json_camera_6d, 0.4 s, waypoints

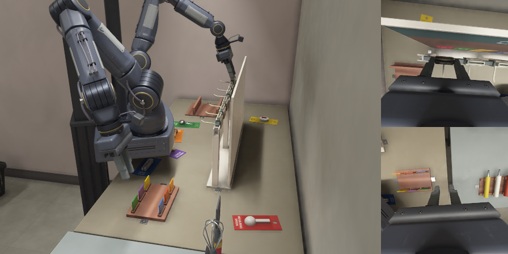R -174 122 958, 26 91 33, -21 39 -90, 24. L 201 -255 1674, 34 89 31, -21 39 -89, 49. Base. Camera 717, 0 -92 -40
{"right": {"position": [-0.174, 0.122, 0.958], "rotation": [0.945, -0.161, -0.285, -0.205, 0.388, -0.899], "gripper": 0.024}, "left": {"position": [0.201, -0.255, 1.674], "rotation": [0.915, -0.241, -0.322, -0.212, 0.393, -0.895], "gripper": 0.049}, "base": [0.000, 0.000, 0.000]}

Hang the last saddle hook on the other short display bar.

{"right": {"position": [-0.174, 0.122, 0.958], "rotation": [0.945, -0.162, -0.285, -0.205, 0.387, -0.899], "gripper": 0.024}, "left": {"position": [0.201, -0.245, 1.679], "rotation": [0.916, -0.240, -0.322, -0.211, 0.394, -0.895], "gripper": 0.030}, "base": [0.000, 0.000, 0.000]}
